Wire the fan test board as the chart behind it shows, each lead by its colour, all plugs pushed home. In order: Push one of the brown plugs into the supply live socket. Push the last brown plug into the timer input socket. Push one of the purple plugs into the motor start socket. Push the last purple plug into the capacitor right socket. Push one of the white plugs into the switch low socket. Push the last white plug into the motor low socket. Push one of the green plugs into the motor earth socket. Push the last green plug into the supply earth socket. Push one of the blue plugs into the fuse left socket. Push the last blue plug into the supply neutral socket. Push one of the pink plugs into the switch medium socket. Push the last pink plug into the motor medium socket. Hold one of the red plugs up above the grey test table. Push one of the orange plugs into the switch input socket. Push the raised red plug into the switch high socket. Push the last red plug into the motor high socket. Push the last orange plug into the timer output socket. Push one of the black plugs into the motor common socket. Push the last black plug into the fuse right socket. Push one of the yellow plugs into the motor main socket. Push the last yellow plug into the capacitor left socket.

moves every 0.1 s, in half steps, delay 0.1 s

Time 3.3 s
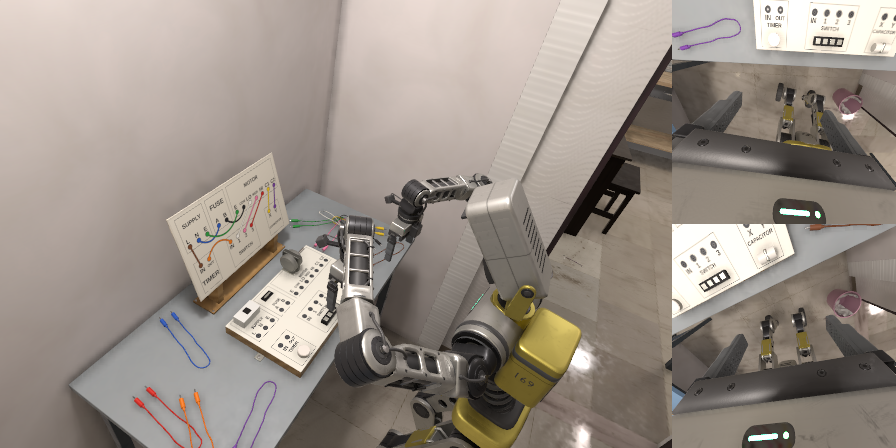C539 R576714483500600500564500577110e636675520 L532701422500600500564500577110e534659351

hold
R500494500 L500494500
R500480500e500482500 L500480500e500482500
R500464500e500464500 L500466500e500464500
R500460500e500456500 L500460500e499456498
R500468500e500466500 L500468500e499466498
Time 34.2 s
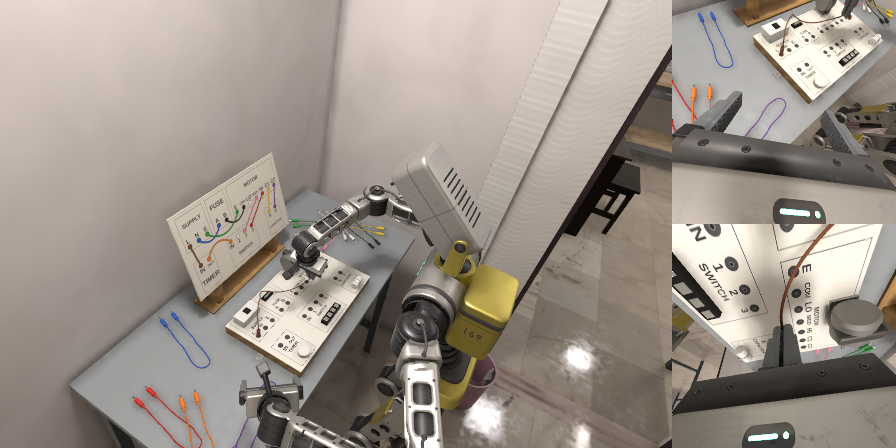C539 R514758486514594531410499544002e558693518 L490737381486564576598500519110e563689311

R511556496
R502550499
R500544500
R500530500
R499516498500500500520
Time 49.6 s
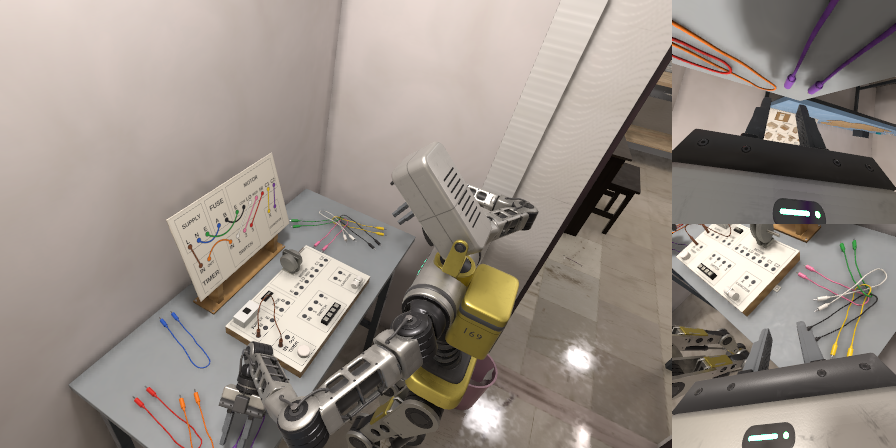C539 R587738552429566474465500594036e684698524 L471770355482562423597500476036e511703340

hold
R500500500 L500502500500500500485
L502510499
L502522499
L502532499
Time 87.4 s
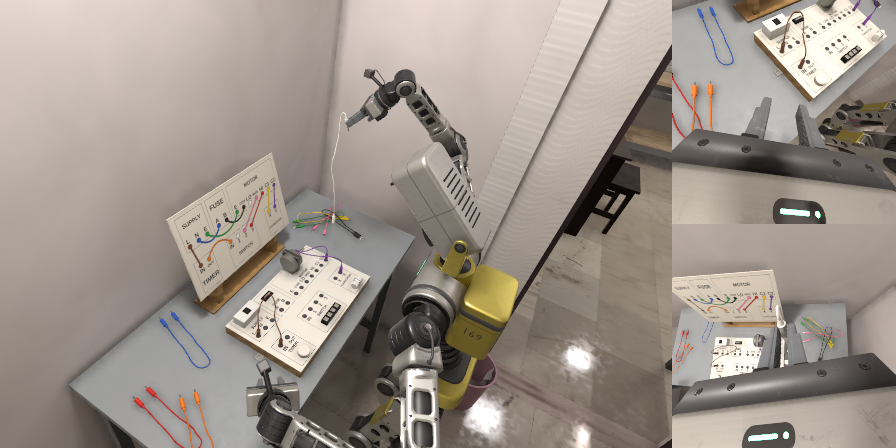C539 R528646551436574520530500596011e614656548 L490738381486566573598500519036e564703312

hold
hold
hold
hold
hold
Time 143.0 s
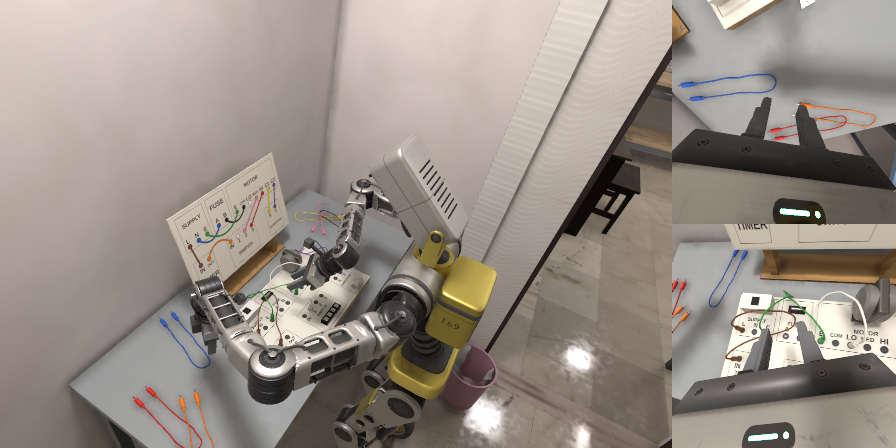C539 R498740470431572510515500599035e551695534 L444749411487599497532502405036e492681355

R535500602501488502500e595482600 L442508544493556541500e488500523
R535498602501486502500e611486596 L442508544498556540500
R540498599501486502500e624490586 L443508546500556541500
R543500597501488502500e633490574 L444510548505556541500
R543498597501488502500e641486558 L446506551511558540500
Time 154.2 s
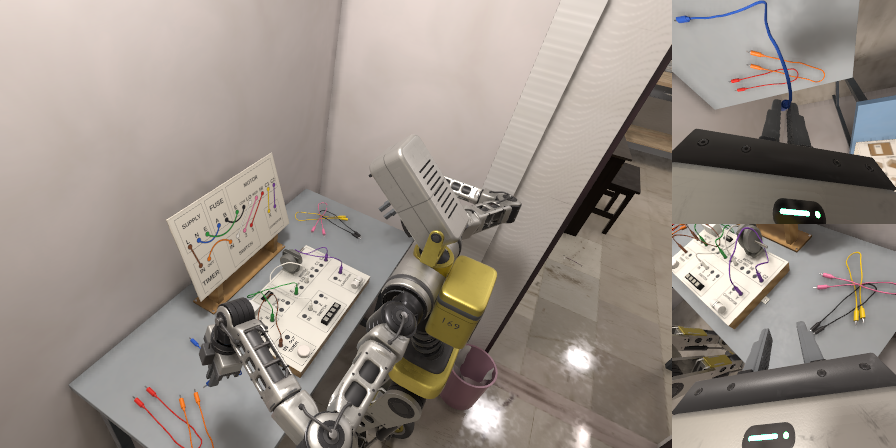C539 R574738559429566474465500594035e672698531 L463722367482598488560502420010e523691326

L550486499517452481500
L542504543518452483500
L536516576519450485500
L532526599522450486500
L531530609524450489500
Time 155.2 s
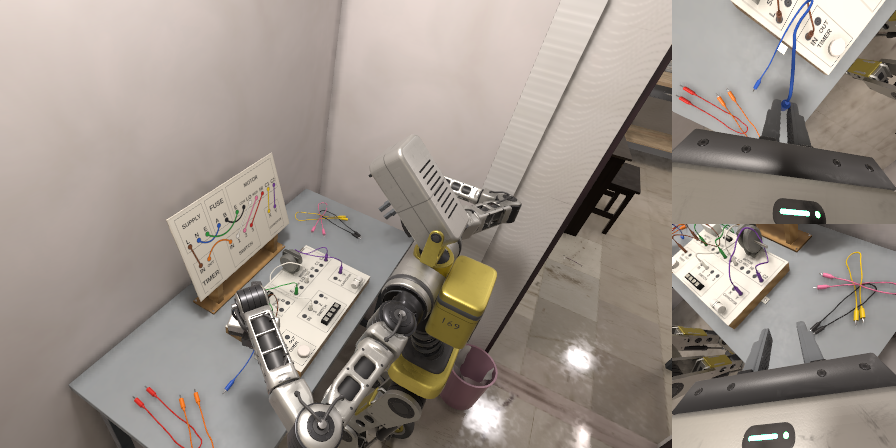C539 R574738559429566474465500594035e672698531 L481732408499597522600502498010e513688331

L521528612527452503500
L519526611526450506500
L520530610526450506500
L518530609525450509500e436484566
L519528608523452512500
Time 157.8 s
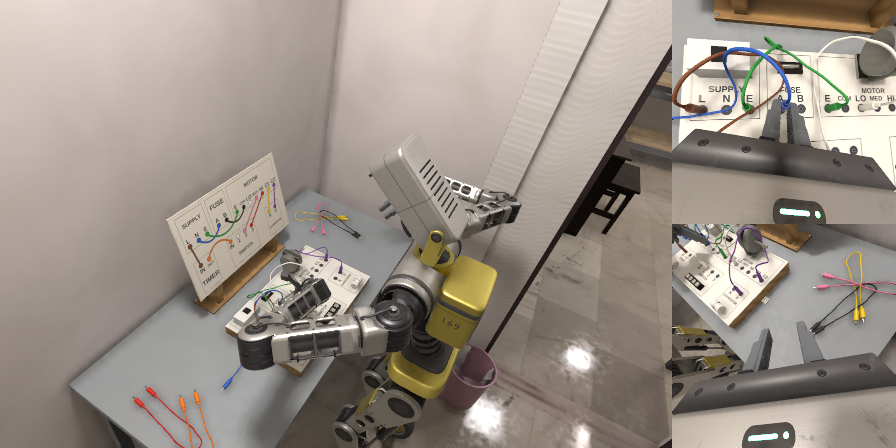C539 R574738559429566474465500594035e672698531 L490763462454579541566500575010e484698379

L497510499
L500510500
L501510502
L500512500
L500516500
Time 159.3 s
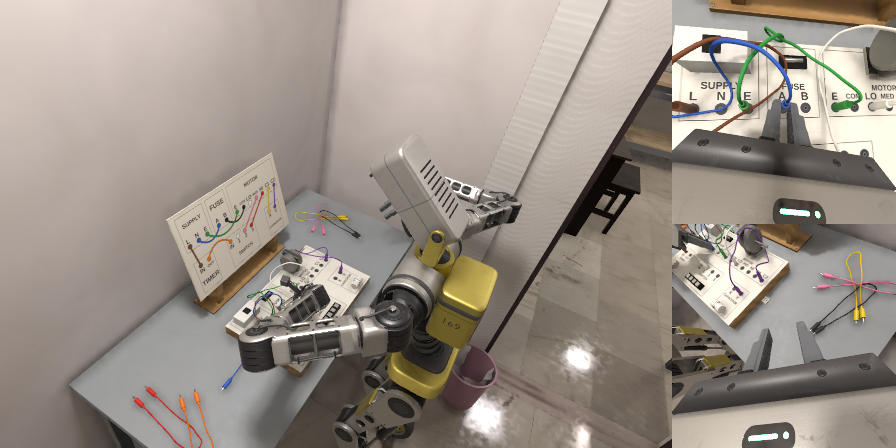C539 R574738559429566474465499594035e672698531 L490769462453578542566500575010e484701379

L499504498
L501498497498500497510
L502496499499498498508
L500496500
hold
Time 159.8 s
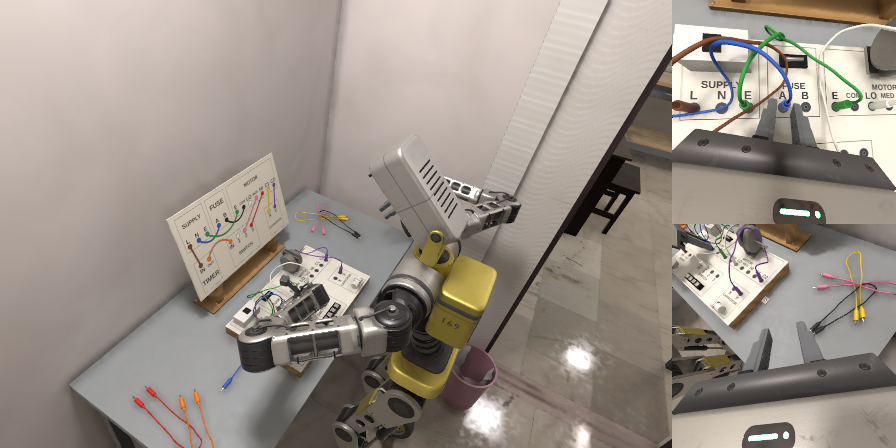C539 R574738559429566474465500594035e672698531 L490768462454579541566500575018e484701379

L500498500
L502490499
L503480496
L504466495
L506452494497504499518e497464490
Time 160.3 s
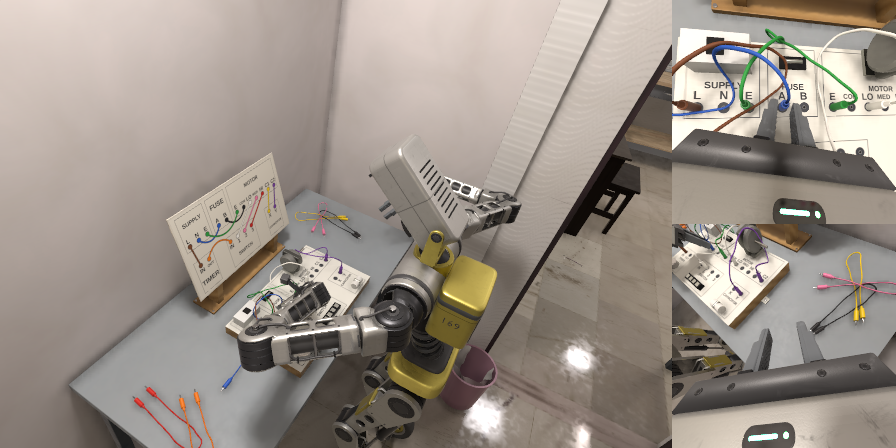C539 R574738559429566474465500594035e672698531 L490765461454579541566500575018e484699378

L509440495493510495500
L509434495488518491500
L506434494481528486500
L502440495476538481500
L492452491470546480500
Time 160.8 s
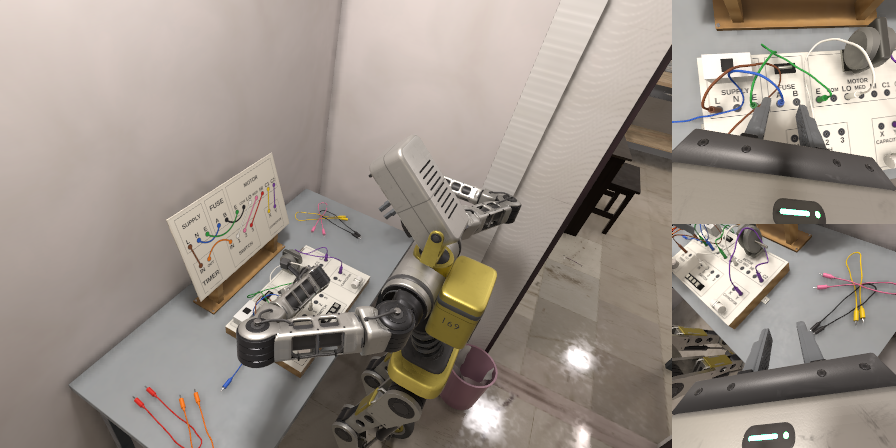C539 R574738559429566474465500594035e672698531 L492749460467586538577502563036e484684373

L482468485466550480500
L467482477464550481500
L453494474462552485500
L446500469460552490500
L440500467459552493500e493486541
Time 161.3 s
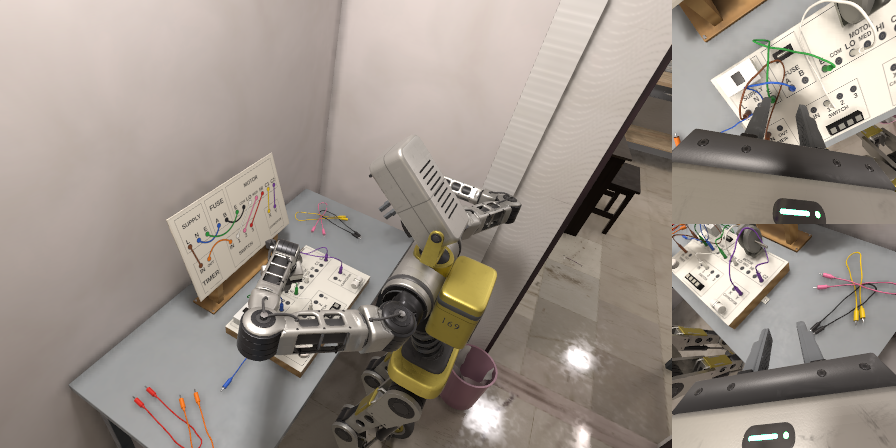C539 R574738559429566474465500594035e672698531 L482743454496599513598502518036e485677375

L437500465460552497500e493484550
L435500465460552502500
L434500464458552507500
L432500465460552511500
L430498468462552514500
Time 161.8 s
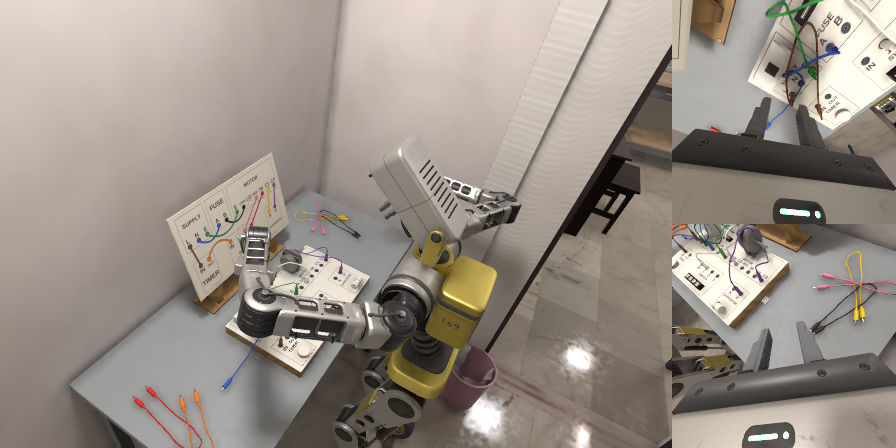C539 R574738559429566474465500594035e672698531 L465742445492597478595501470036e483675387

L428496469462552519500
L426496470464552522500
L424496471466552526500e503486514
L424494474470552528500e504482507
L427494477473550529500e503488496
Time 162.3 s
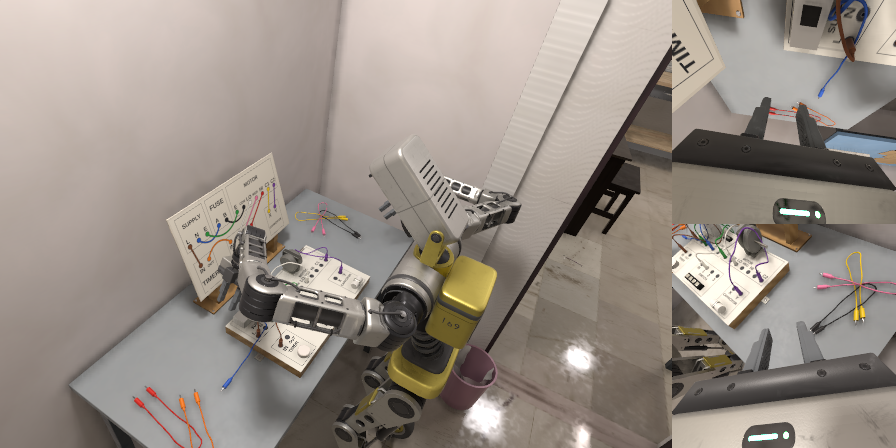C539 R574738559429566474465500594035e672698531 L445741437458582461571502429036e484672393

L435494482476544527500e498506485
L447496486481538524500e496518477
L465498490488526516500
L480498493494516510500
L490498499
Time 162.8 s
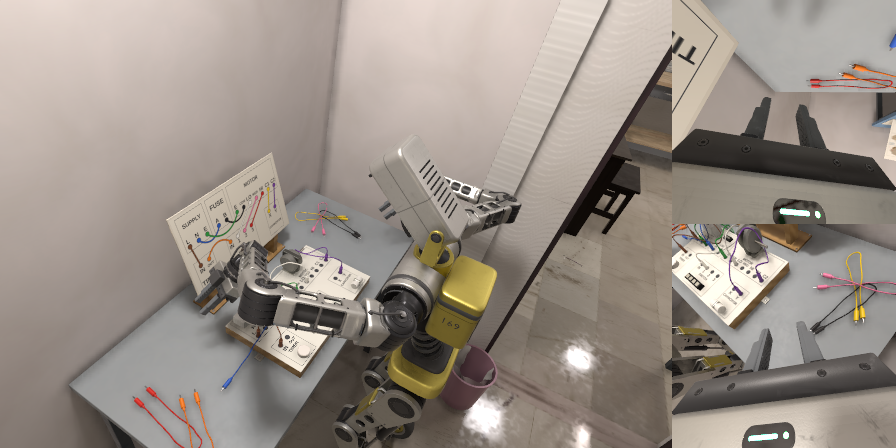C539 R574738559429566474465500594035e672698531 L433740433435567465547500412036e484673388

L496498500499502503500
hold
hold
L505500493500496500500
L513500481500492500500
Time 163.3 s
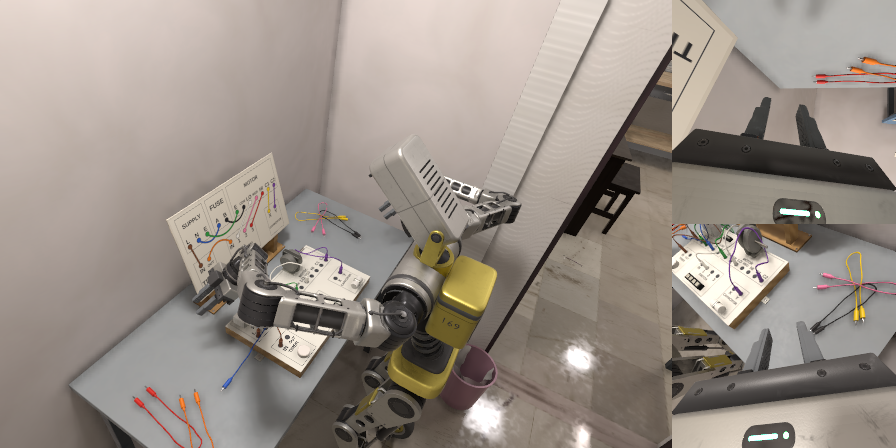C539 R574738559429566474465500594035e672698531 L432740433433565466546501411036e484673388

L528502464498482501500
L541502447498474501500
L551508432499466503500
L557514422497460504500
L562528419497458502500e501514477
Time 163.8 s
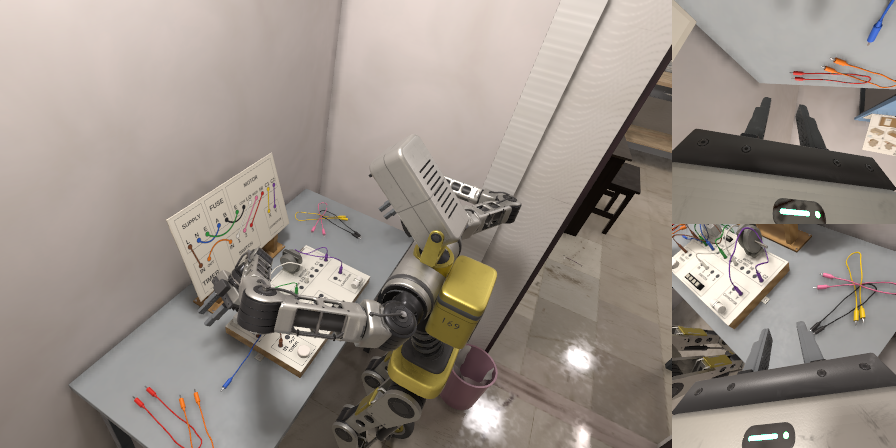C539 R574738559429566474465500594035e672698531 L442741420441564451564501423036e484675382

L560538423497458502500e500518479
L555550430496460500500
L547558441497466499500
L534568458498476501500
L524572473498484501500
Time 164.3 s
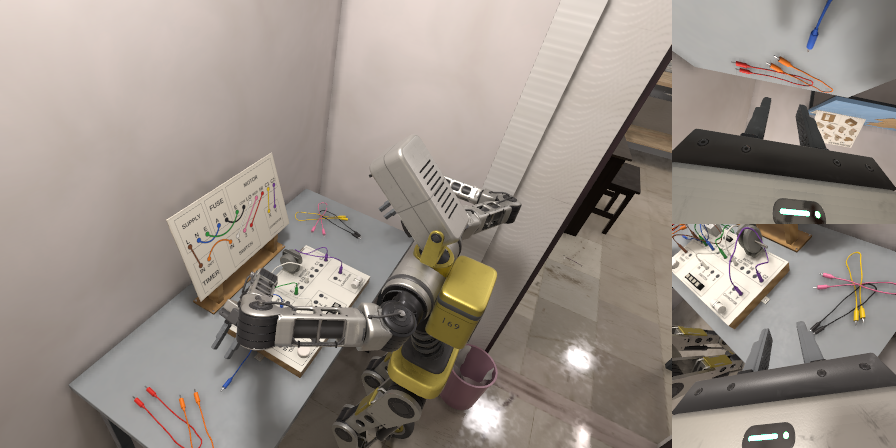C539 R574738559429566474465500594035e672698531 L457755401461562432587500450036e483682378

L511570487
L503560496
L500544500502498499500
L501528502
L501514502
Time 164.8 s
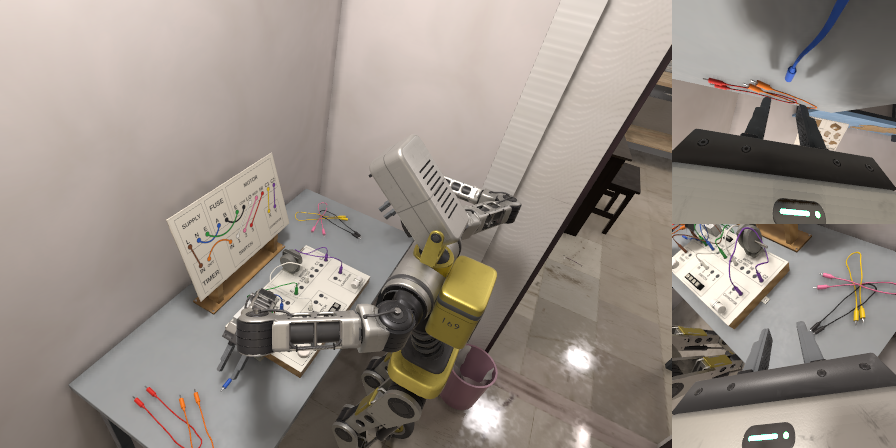C539 R574738559429566474465500594035e672698531 L458768400464562430589500454036e483691381

L500506500500502500500
hold
hold
hold
L500510500500500500485e499500510
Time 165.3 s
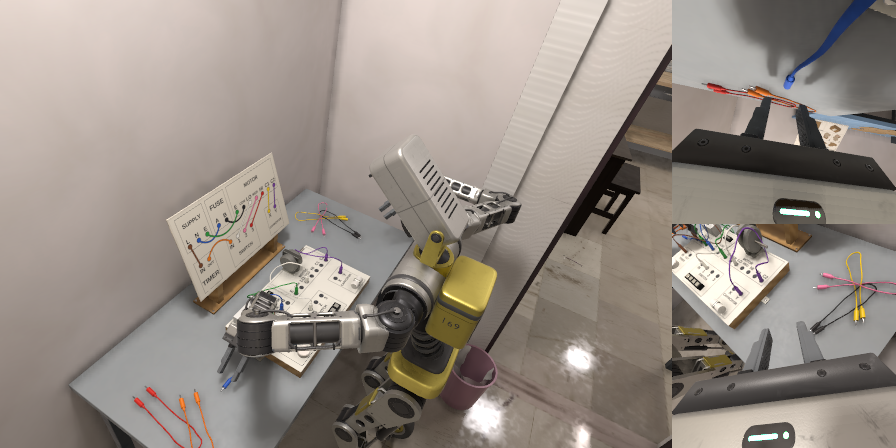C539 R574738559429566474465500594035e672698531 L458770400463562430588500453036e483691382

L500522500
L498532501
L500536500
L500528500
L500518500
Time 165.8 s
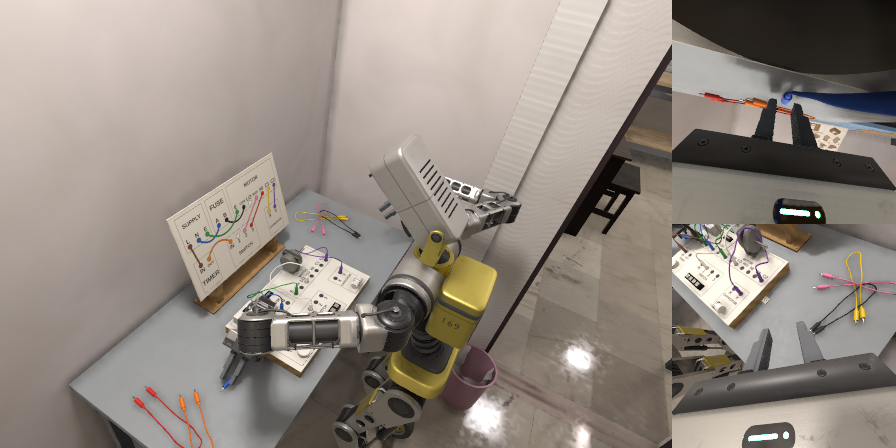C539 R574738559429566474465500594035e672698531 L458777400463562430589500454021e482695385

L500508500
hold
hold
L500500500500500500479
hold
hold
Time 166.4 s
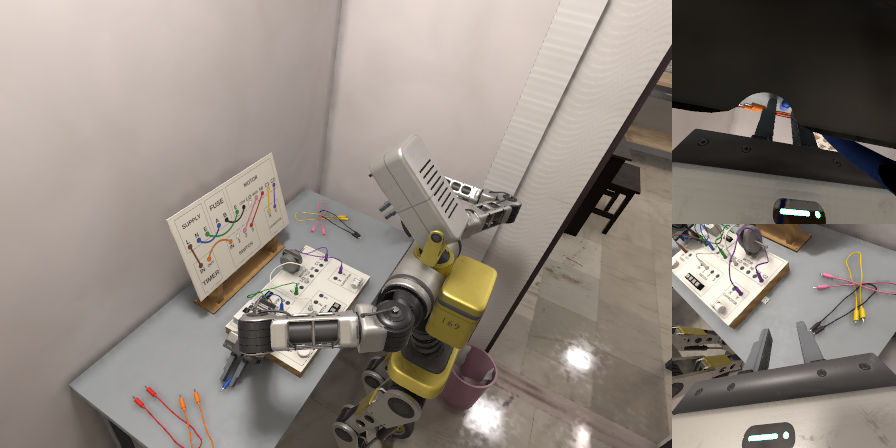C539 R574738559429566474465500594035e672698531 L458778400463562430589500453011e482695385

hold
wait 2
L500492500
L500482500
L500466500500498500500
L501452502502496499500
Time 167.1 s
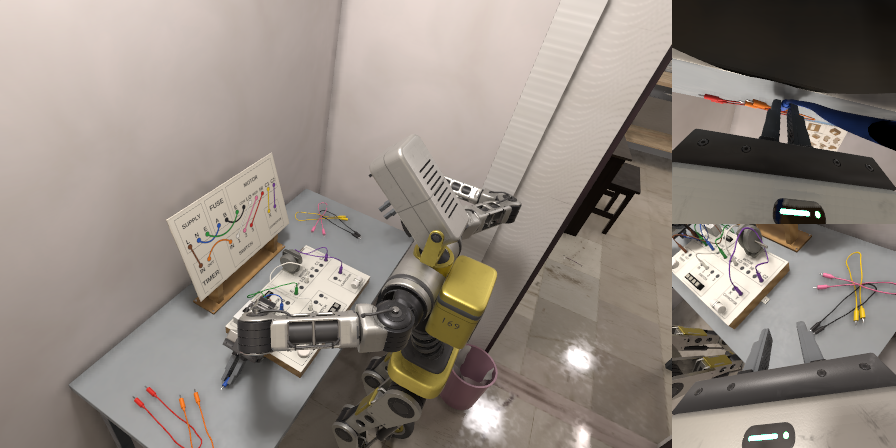C539 R574738559429566474465500594035e672698531 L458773400464562430589500454011e482693383

L505436504510490494500
L508424507518482492500
L512414509531472490500e514450444
L515412515539464487500e520450438
L516408521546460488500
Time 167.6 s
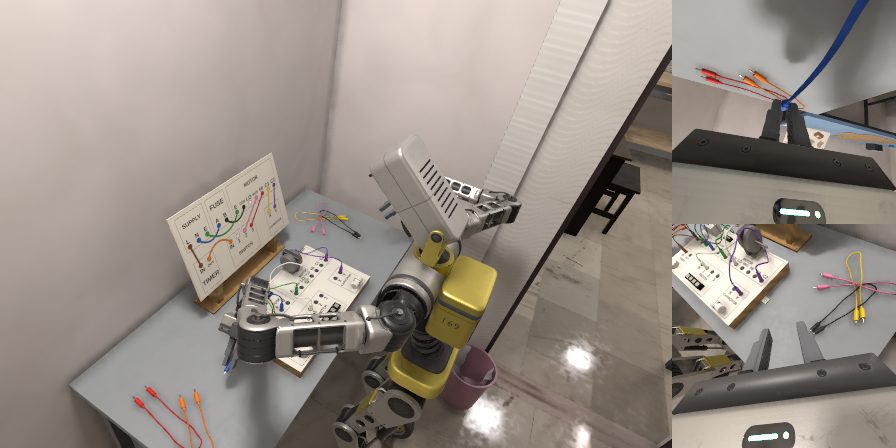C539 R574738559429566474465500594035e672698531 L461754402482578440596501472011e485681371

L515406523550458490500
L515406523552456494500
L515410526551456497500
L517428534551456501500
L520450544552456507500
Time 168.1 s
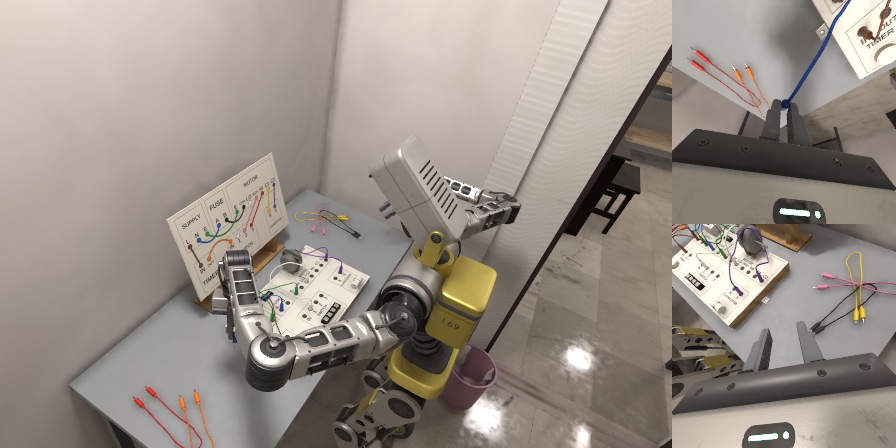C539 R574738559429566474465500594035e672698531 L466729410501599485599501516011e494677354

L525486557552458512500e529508454
L529518568550458516500
L531542576547456519500
L532554581548456524500
L532558581545458527500
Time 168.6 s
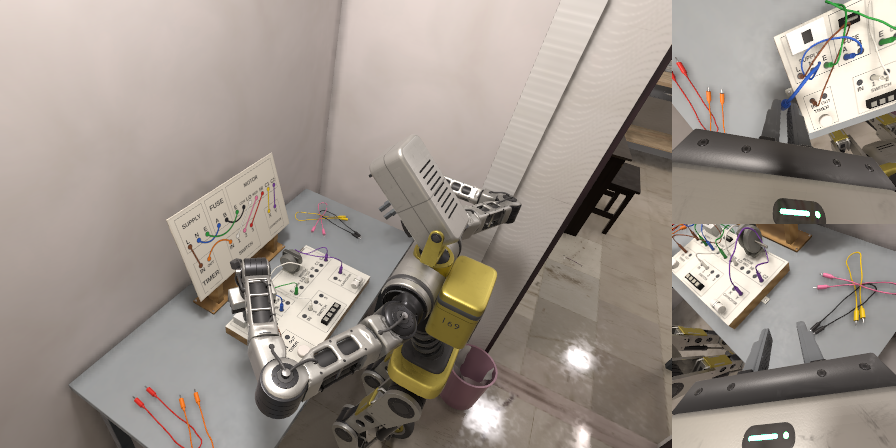C539 R574738559429566474465500594035e672698531 L472735427484596522586502551011e499682345

L531558576543460528500
L530562566535466526500
L525566553529474523500
L518568536520482516500e470530537
L511568519512490509500
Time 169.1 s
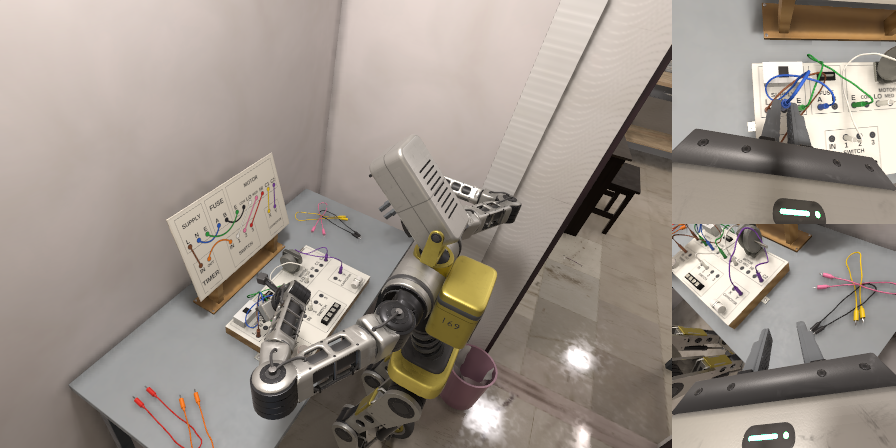C539 R574738559429566474465500594035e672698531 L479751443456580540567500574011e494689351

L505562509
L501552502
L500534500
L500518500
L500508500
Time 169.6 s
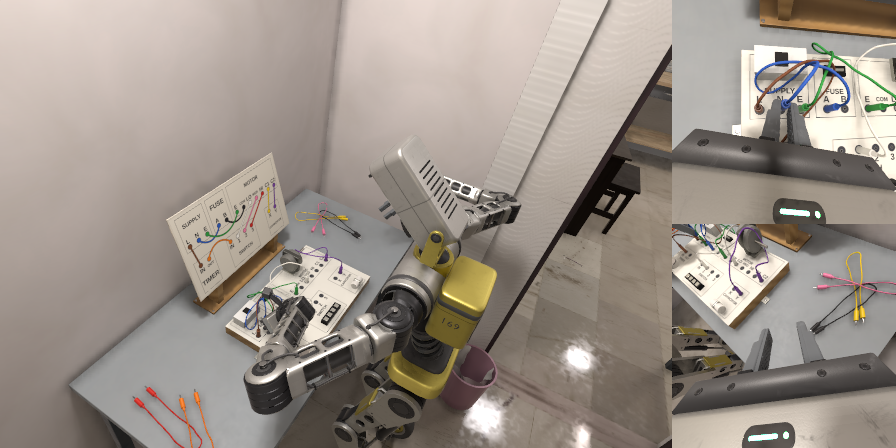C539 R574738559429566474465500594035e672698531 L480763444454579541566500575011e492695354

L500504500
hold
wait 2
L502502499
L502506499
L502506499
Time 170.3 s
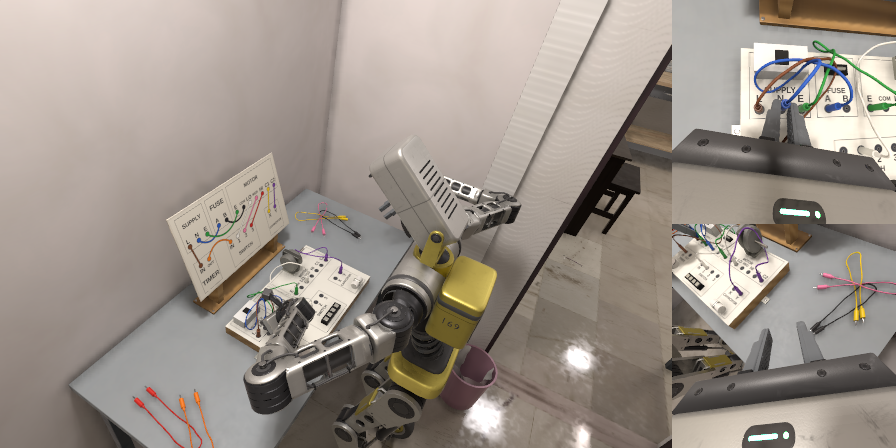C539 R574738559429566474465500594035e672698531 L480764444454579541566500575011e492695355

L500506500
L500508500
L500510500
L500510500
L499512498
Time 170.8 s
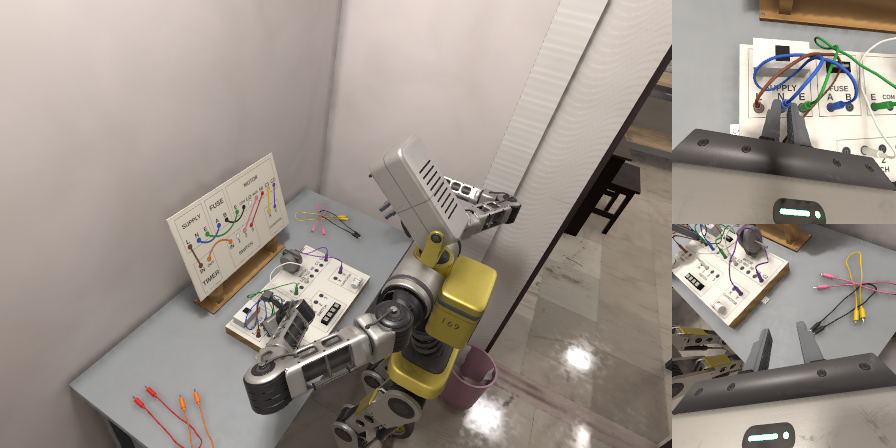C539 R574738559429566474465500594035e672698531 L480766443454579541566500575011e492696355

L502516499499500498500
L502520499
L501522497
L501522497
L501524497
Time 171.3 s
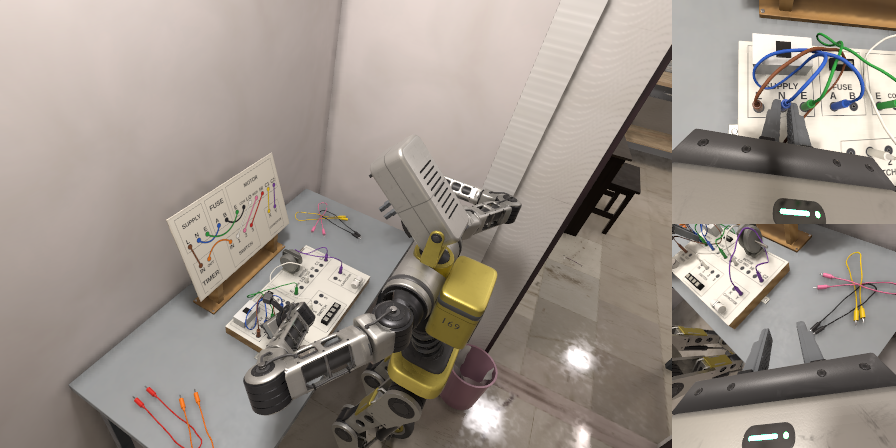C539 R574738559429566474465499594035e672698531 L480768443453578541566500575011e492697355

L501524497
hold
hold
hold
R494502501501504497500 L502508499
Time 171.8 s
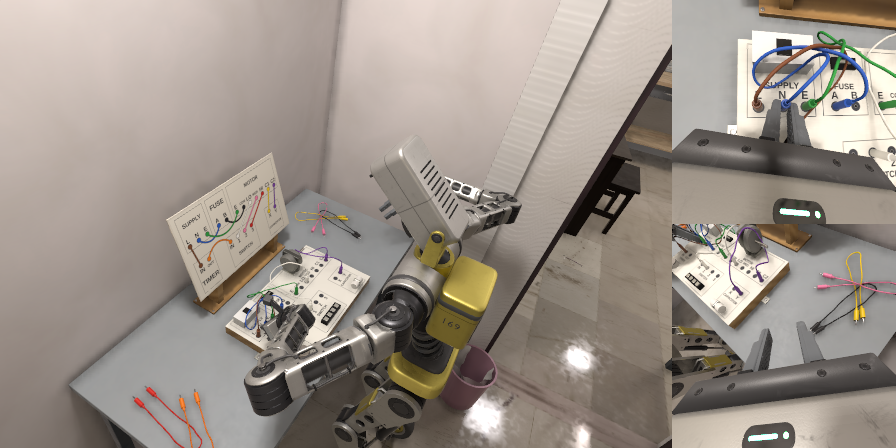C539 R574738559429566474465500594035e672698531 L480769443453578542566500575011e492698355

R489504504502512492500 L502500499495500496510
R482508508502522483500 L502498499496500497507
R477510513504532475500 L502496499
R469514515504542466500 L502490499
R463518516502550462500 L501482497
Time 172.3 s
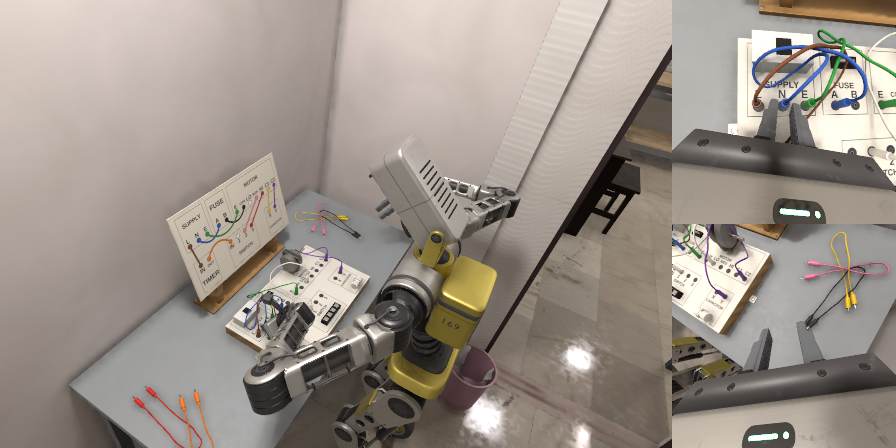C539 R569741561439579491488501599035e668692536 L480768443454579540566500575018e492697355

R461518517499554462500 L504468495e504480486
R463516516496556461500 L506452494500502500518e506470483
R464514513494556460500 L507434496501504502500
R466516512490556462500 L504422495503508501500
R465514511484556463500 L492420493504516503500
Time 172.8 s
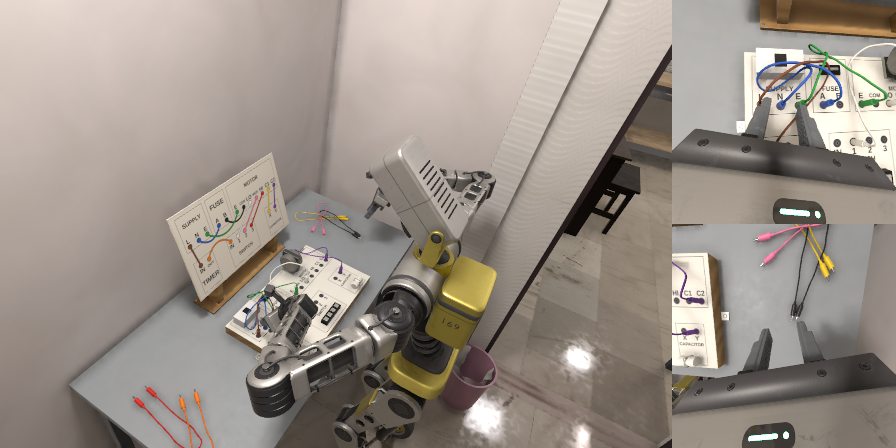C539 R558745565475596510541501591035e647690554 L481751442456578543570500572036e495691350

R464514506480556465500 L478428485505522504500
R463514503477554467500e393500537 L475446464505526504500
R464514502473554469500e400498526 L477464439505528504500
R463512500471552473500 L486480418507528505500
R462512498470552475500 L494490407507528505500
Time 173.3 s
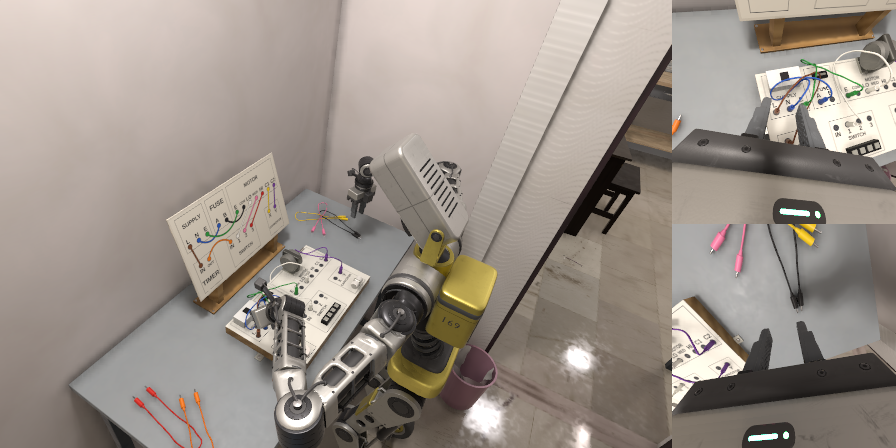C539 R548749566505599490580502560035e620690563 L476740427465574557585499553036e515689330

R461508499470550480500 L498494402507528505500e626536438
R459508500468548484500e434506500 L501496403507528505500e617532455
R458508498465550487500 L505496399507528505500e606532473
R452506500465552490500 L509494394506530503500
R452510500461554492500 L511494402508528502500
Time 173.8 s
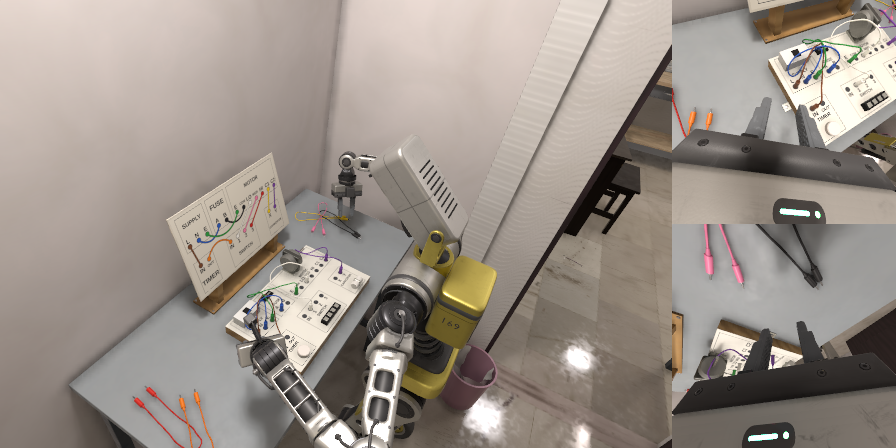C539 R537751566506590456599501516035e602693563 L477738400478568569595500531036e545698319

R450508501461554496500 L509496414505526502500
R453508501463550500500 L506498437504520503500
R455506502467542502500 L504498461503514501500
R465504503476532502500 L501500481
R476502502485522502500 L499500494
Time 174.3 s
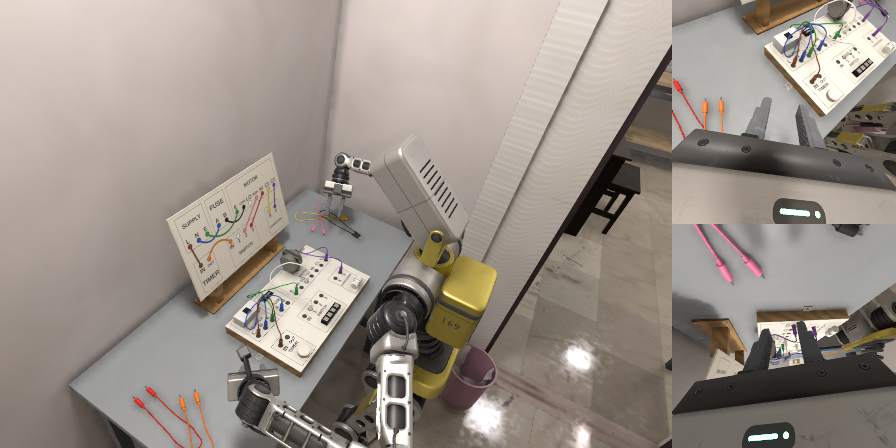C539 R526752566486574434598500479035e592700561 L478738388486566574598500519036e552701319

R489500501492512502500
hold
R500500500
hold
hold
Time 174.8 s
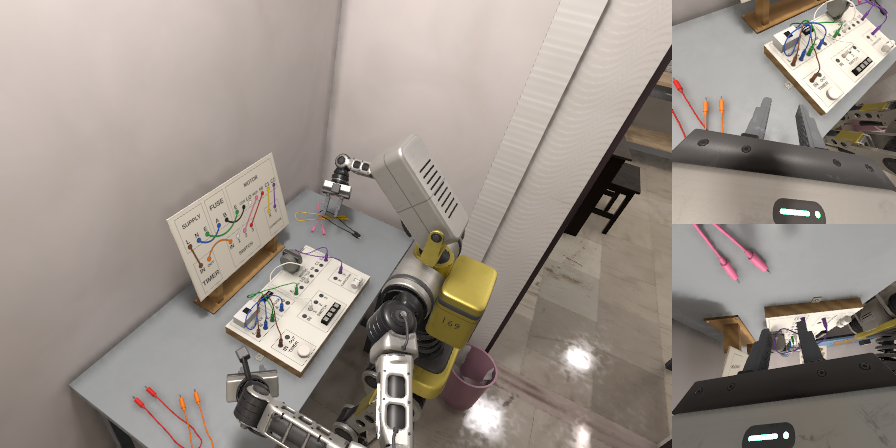C539 R525752566482572433597500474035e592701560 L478738388486566574598500519036e552701319

hold
hold
L498502501
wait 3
B503500500
B513500500
B527500500
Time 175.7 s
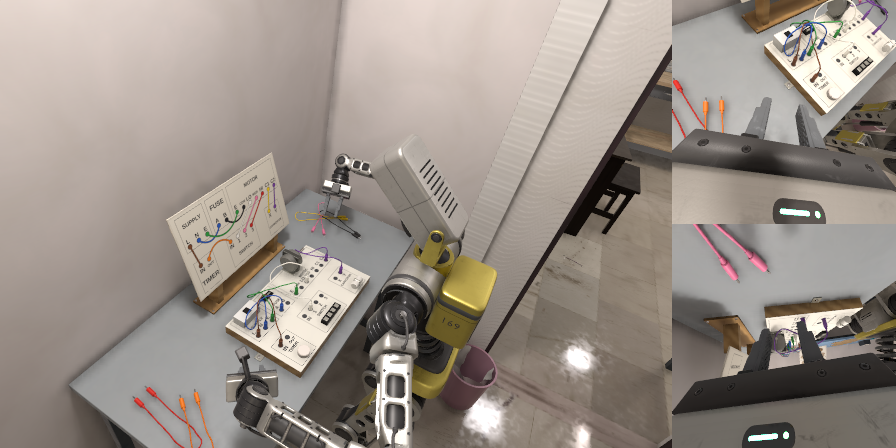C539 R524752566482572433597500474035e590701561 L478738388486566574598500519036e550701320

B538500500
B538500500
B527500500
hold
hold
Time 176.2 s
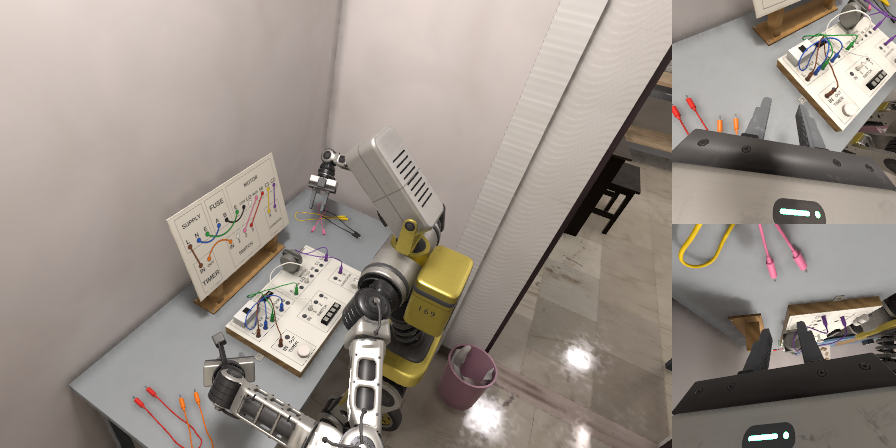C539 R510753574482572433597500474035e577701569 L463738396486566574598500518036e537701327

hold
hold
hold
hold
hold
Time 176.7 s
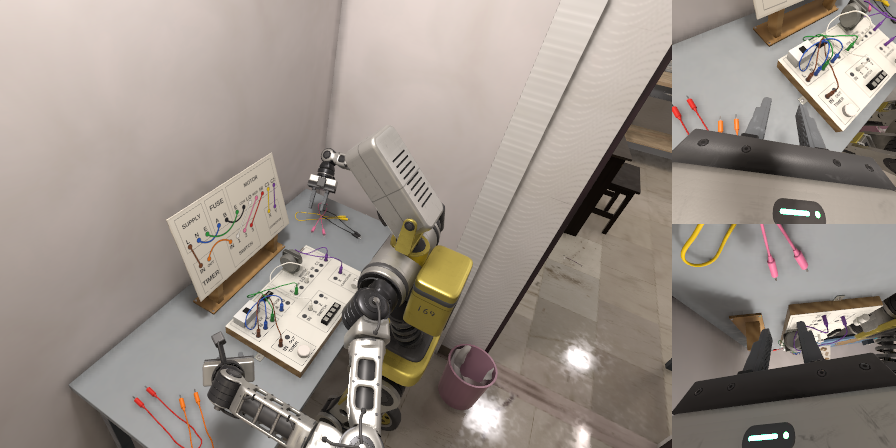C539 R511752574482572433597500474035e578701568 L464738396486566574598500519036e538701327

R500514500500500500485
R500532500
R500550500500502500500
R498562501
R499570503500504500500
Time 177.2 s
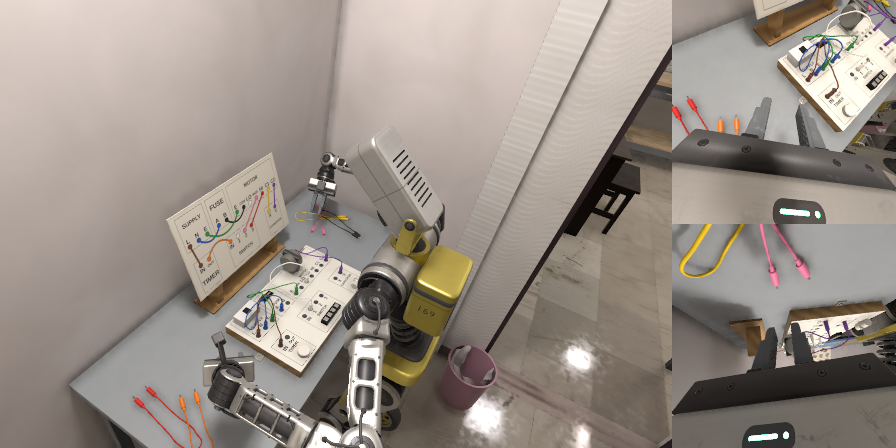C539 R511760574482572433596500474020e575705567 L464738396486566574598500519036e538701327

R498570501
R500564500
R500554500
R501538502502502499500
R500524500
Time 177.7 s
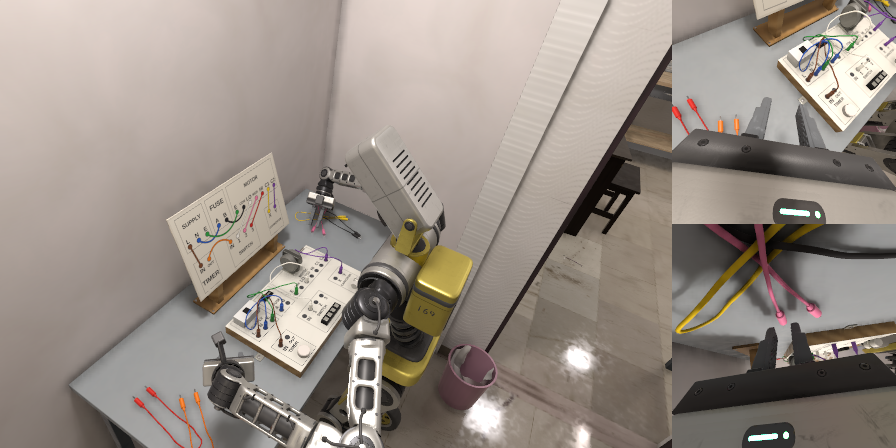C539 R511776574481572433596500472020e569713562 L464738396486566574598500519036e538701327

R500512500
hold
hold
R499500503500500500479
hold
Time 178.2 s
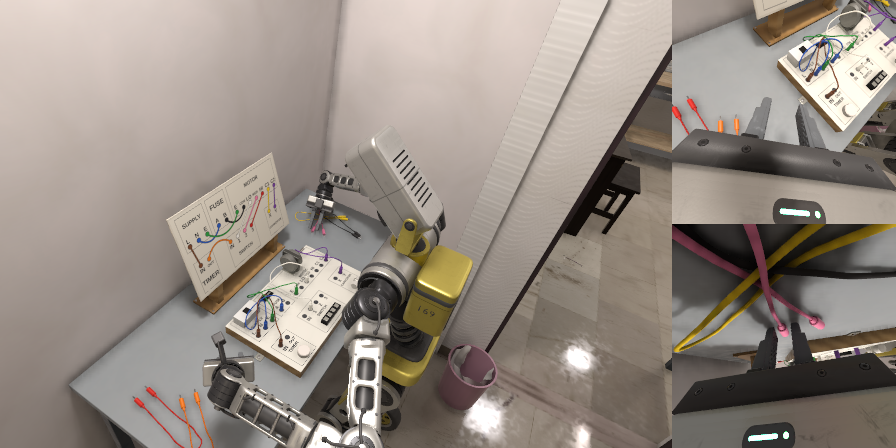C539 R511779574480572433596500471015e568714561 L464738396486566574598500519036e538701327

R500500500
hold
hold
hold
R500492500
